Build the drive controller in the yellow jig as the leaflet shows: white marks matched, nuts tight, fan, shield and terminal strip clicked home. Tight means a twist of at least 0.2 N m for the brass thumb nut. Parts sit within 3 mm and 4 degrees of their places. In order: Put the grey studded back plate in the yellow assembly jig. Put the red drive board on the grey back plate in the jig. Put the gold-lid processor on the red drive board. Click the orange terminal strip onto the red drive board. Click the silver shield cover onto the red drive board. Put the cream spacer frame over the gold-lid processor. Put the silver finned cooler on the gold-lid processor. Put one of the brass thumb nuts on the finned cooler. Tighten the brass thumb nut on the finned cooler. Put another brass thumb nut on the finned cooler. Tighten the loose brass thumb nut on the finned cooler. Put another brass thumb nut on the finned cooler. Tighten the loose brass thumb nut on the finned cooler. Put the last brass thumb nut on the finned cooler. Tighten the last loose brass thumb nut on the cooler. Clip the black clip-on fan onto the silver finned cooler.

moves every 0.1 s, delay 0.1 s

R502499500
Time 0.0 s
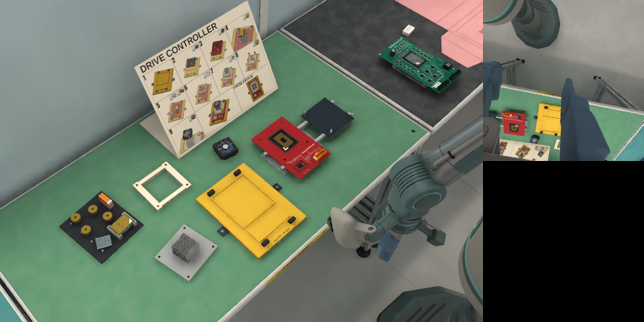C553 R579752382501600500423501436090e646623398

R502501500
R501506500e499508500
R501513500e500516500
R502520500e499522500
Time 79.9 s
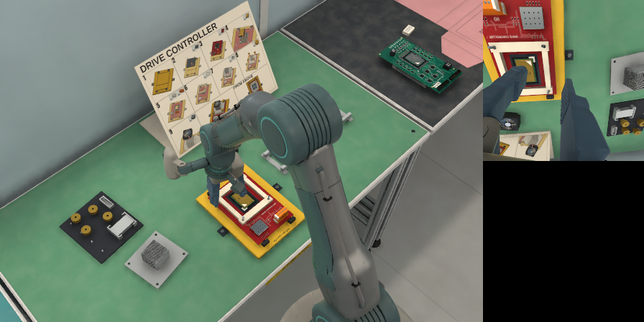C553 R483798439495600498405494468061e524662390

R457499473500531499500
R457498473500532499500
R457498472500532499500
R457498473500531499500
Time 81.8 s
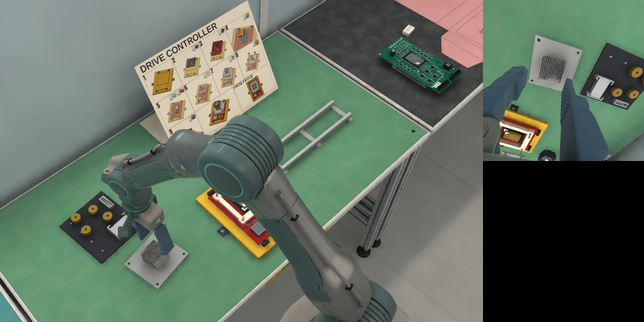C553 R446798417500600500419500559061e504667379

hold
hold
hold
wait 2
R499505497
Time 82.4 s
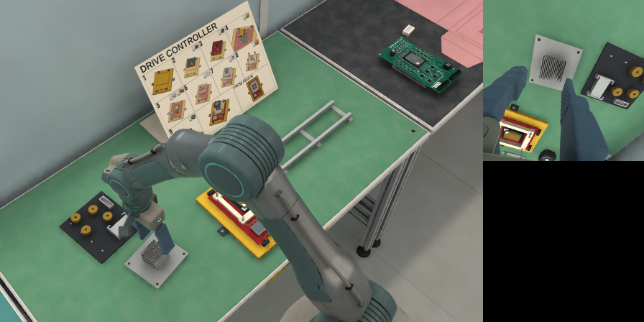C553 R446797416500600500419500559061e504667379

R498512495
R498518495500500499500
R499520497
R500520498
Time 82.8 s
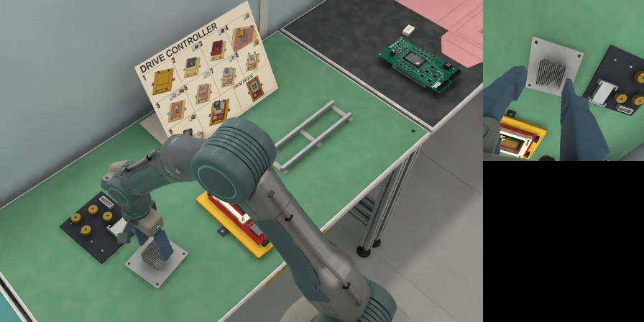C553 R445805415501600500419501559061e500671381

R501518499
R503513499
R504507498
hold
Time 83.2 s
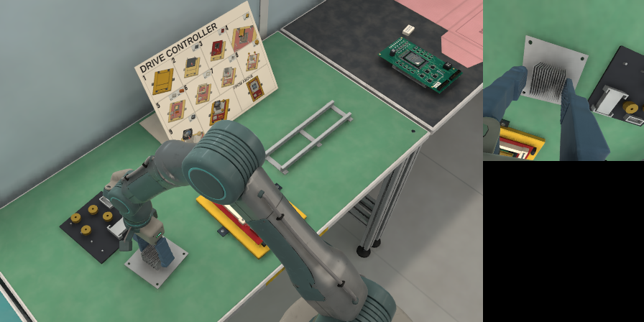C553 R445811414501600500419501559061e497673382

hold
R501499500500500500460
R501499500500500500460
R501499500500500500460
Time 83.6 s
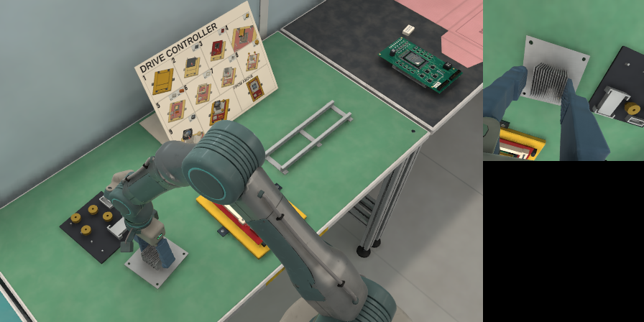C553 R445811414501600500419501559050e497674382

R501499500500500500460
R501499500500500500490
R501499500500500501490
R501499500500500501490
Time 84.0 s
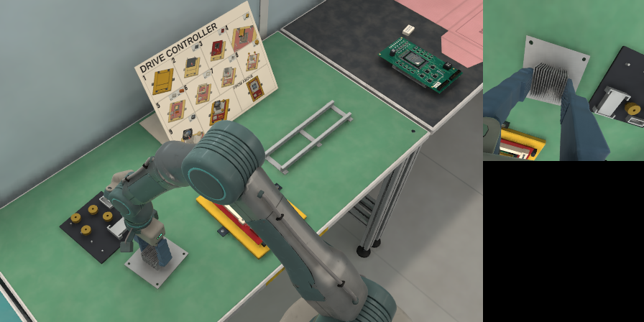C553 R445811414501600500419501559049e497674382

hold
hold
hold
hold
R501490500
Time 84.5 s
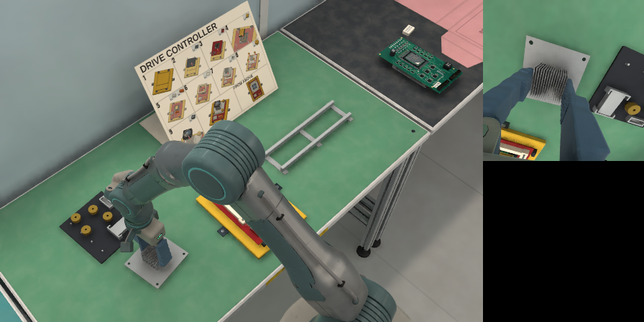C553 R445811414501600500419501559049e497674382

R502481500500499500500
R506472502500497500500
R511469506500493500500
R523476514500484500500
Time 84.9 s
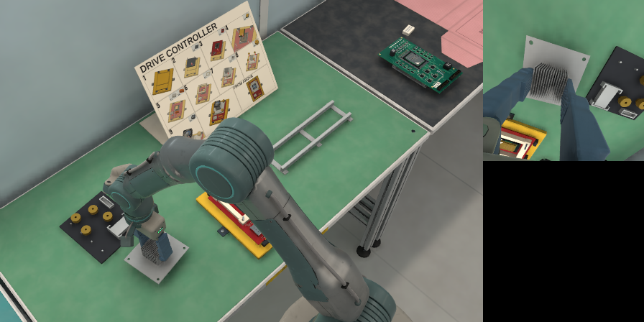C553 R447802415500600500416500554049e503668380

R536488522500476500500
R543496527500471500500
R545497528500470499500
R544497527500470499500
